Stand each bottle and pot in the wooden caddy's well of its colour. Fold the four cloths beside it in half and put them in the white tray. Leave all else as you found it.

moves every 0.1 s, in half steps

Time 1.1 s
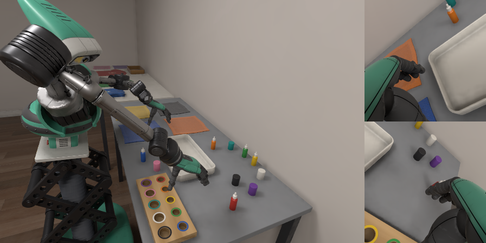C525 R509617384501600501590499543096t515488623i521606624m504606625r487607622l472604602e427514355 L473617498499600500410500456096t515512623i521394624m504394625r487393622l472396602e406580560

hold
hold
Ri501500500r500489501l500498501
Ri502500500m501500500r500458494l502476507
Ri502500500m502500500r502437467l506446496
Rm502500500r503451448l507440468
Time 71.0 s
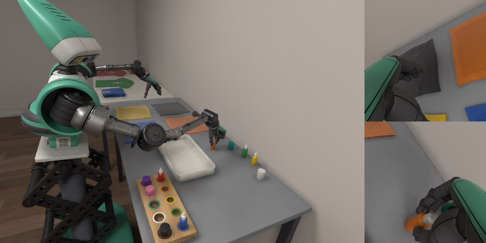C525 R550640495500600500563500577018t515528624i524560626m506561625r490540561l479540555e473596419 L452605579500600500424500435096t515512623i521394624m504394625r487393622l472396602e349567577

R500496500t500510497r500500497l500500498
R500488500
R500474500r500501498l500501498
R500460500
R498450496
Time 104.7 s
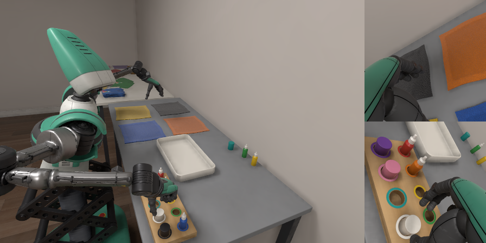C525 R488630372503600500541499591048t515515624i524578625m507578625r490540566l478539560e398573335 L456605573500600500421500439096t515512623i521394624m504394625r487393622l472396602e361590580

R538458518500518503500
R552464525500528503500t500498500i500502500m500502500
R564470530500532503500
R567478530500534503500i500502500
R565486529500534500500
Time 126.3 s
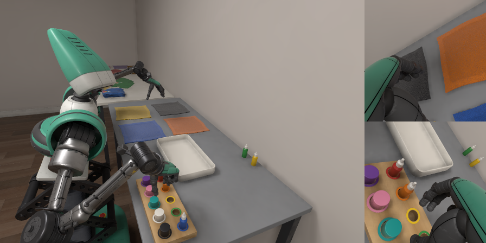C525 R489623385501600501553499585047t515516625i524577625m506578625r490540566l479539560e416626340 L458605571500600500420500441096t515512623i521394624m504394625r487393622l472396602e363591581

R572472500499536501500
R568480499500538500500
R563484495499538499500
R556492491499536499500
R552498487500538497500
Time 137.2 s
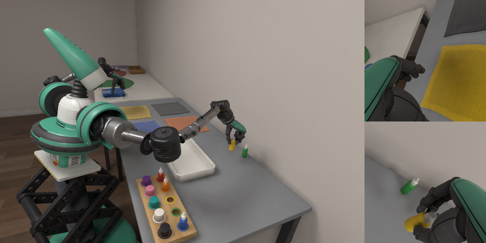C525 R566620465500600500594500533017t515530624i524562625m506563625r490543556l478542551e490585392 L388605598501600500459500409096t515512623i521394624m504394625r487393622l472396602e300591560

R454498518501464501500
R453496517500466500500
R453496517500466500500
R453496517501464501500
R456498517500464503500
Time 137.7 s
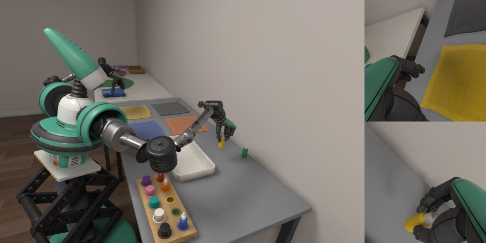C525 R553620470501600500579500562017t515530624i524562625m506563625r490543556l478542551e487592387 L388605598501600500459500409096t515512623i521394624m504394625r487393622l472396602e300591560

R456498517500466503500
R454496518501466501500
R453496517501464501500
R453496517500464500500
R457496515499468501500
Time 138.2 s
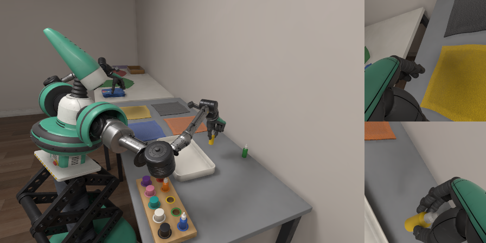C525 R541619474501600500555500584017t515530624i524562625m506563625r490543556l478542551e486596385 L388605598501600500459500409096t515512623i521394624m504394625r487393622l472396602e300591560

R461498514500472503500
R468498512501476501500
R479498508501484501500
R489498503500492500500
hold
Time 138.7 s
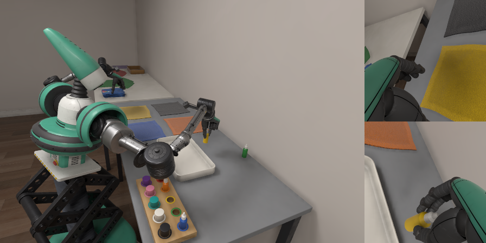C525 R535619476500600500541500591017t515530624i524562625m506563625r490543556l478542551e486597385 L388605598501600500459500409096t515512623i521394624m504394625r487393622l472396602e300591560

hold
hold
B500500497
B500500487
B500500472
B500500457
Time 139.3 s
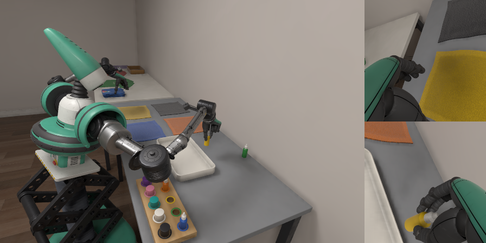C525 R536618467500600500547500589017t515530624i524562625m506563625r490543556l478542551e483597380 L396605597501600500453500411096t515512623i521394624m504394625r487393622l472396602e305591563

B500500445
R501500499501500501500 B500500436
B500500429
B500500426
B500500427
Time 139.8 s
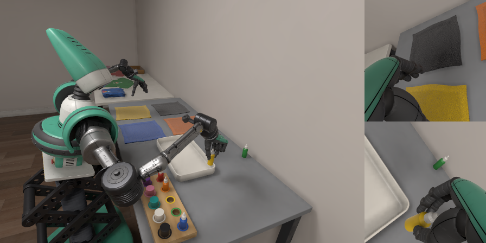C525 R536619426500600500567500574017t515530624i524562625m506563625r490543556l478542551e464597356 L432605586500600500433500426096t515512623i521394624m504394625r487393622l472396602e334591575

B500500430
B500500437
B500500448
B500500461
B500500475
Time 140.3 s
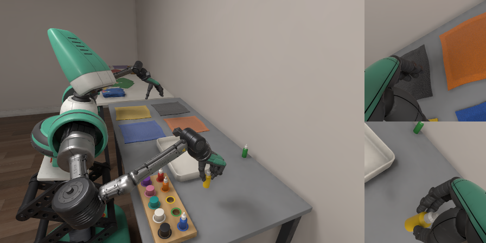C525 R528619394500600501580500560017t515530624i524562625m506563625r490543556l478542551e442597339 L457605572500600500420500440096t515512623i521394624m504394625r487393622l472396602e361591580

B500500489
Rt500514496m500491496
hold
hold
hold
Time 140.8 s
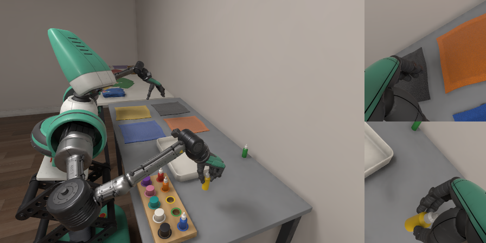C525 R527619393500600500581500559017t515530624i524562625m506563625r490543556l478542551e440597338 L458605571500600500419500441096t515512623i521394624m504394625r487393622l472396602e364591581

R490500499500494500500
R476504500500488500500
R456506501500480500500
R439510499500472500500
R429512498500466500500
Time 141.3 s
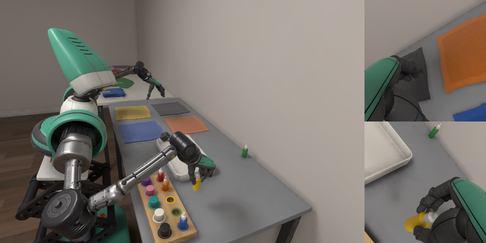C525 R517620393501600500569499572017t515530624i524562625m506563625r490543556l478542551e436605337 L458605571500600500419500441096t515512623i521394624m504394625r487393622l472396602e363591581

R426514498500462503500
R428514500500462503500
R431514500499464501500
R445518499499474501500
R459522498500484503500
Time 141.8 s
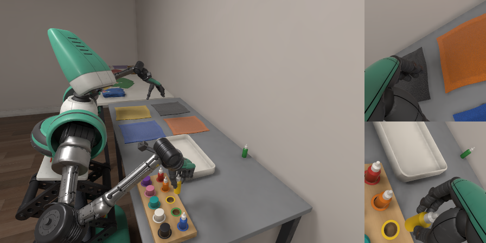C525 R501625392501600500546500589017t515530624i524562625m506563625r490543556l478542551e428618338 L458605571500600500419500441096t515512623i521394624m504394625r487393622l472396602e363591581

R472526499e475520501
R482528500
R487524499
R491520498
R493516499
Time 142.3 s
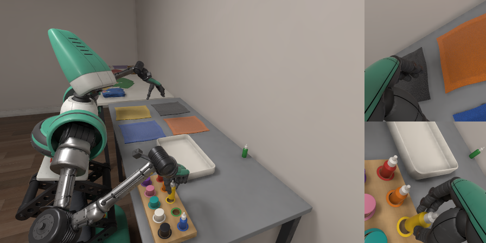C525 R496632392500600500545500590017t515530624i524562625m506563625r490543556l478542551e422623339 L458605571500600500419500441096t515512623i521394624m504394625r487393622l472396602e364591581

R496510499
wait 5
R499500499
hold
R499500499
hold
hold
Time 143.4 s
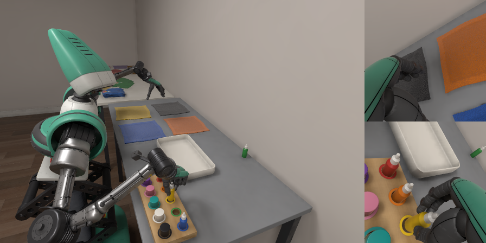C525 R496632391500600500545500590017t515530624i524562625m506563625r490543556l478542551e421624339 L458605571500600500419500441096t515512623i521394624m504394625r487393622l472396602e364591581

R499500499501500496500
R496502499502500491500
R494504497
R496502499501500496500
R497502500
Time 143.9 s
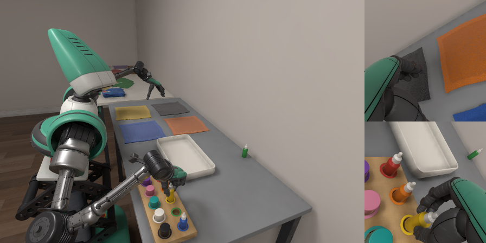C525 R495633391504600501545497589017t515530624i524562625m506563625r490543556l478542551e418627340 L458605571500600500419500441096t515512623i521394624m504394625r487393622l472396602e364591581

R500504500
R500506500
R500508500
R500510500
R500512500
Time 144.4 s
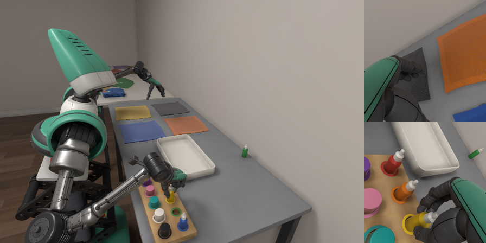C525 R495635391505600501545497589017t515530624i524562625m506563625r490543556l478542551e418628341 L458605571500600500419500441096t515512623i521394624m504394625r487393622l472396602e364591581

R500512500
R500512500
R499512499
R499508499
R499504501
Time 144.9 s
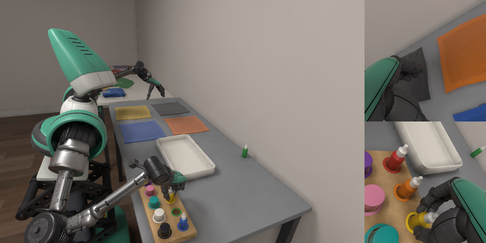C525 R495638391504600501545497589017t515530624i524562625m506563625r490543556l478542551e416629341 L458605571500600500419500441096t515512623i521394624m504394625r487393622l472396602e364591581

hold
R500500500
hold
Rt501511497i499496499m499493497
Rt500504499i500499500m500497499
Rt500499500i500501500m500501500
